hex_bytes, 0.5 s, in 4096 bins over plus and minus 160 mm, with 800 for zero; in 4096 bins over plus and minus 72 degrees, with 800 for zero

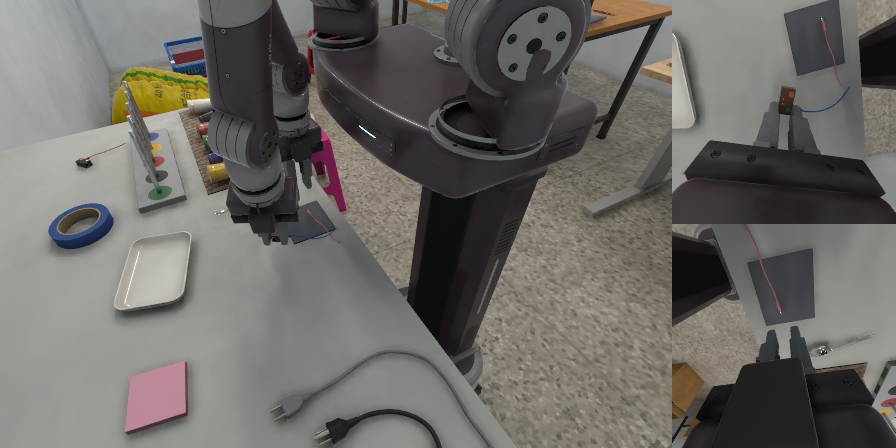R -96 447 603, -1 100 0, -90 -1 -43, 20. L -122 428 436, -3 97 25, 100 2 1, 17. Base. Camera 513, -3 68 73, 100 5 0

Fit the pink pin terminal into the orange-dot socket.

AA07E886080A808819CA18F24645597E88E3A28FFF800800800
